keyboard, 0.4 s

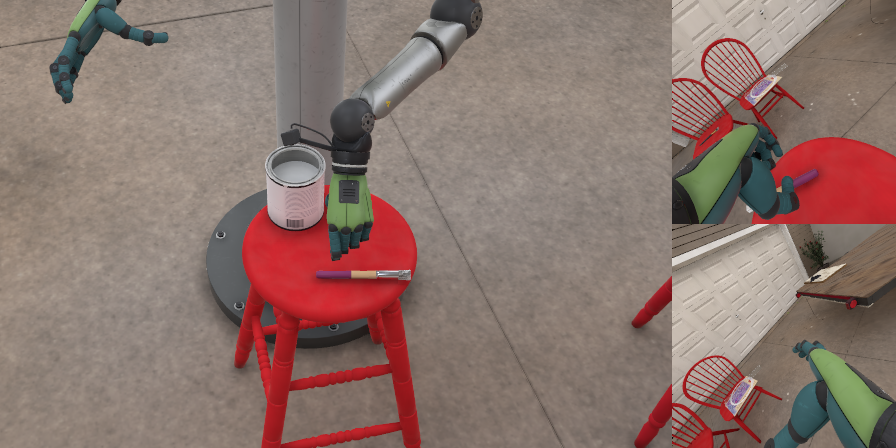R -295 849 1065, 63 39 -67, -75 9 -65, 96, tips 16 -37 106, 21 130 107, 4 131 108, -13 131 104, -31 124 85. L 27 1186 1019, -8 100 -3, -5 2 100, 17, tips 17 -24 107, 17 -70 108, 6 -43 75, -10 -40 66, -22 -39 60. Camera 1881, 2 74 67, 100 -3 0

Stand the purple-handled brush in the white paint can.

L> a9 f47 s1 i2 e2 l4
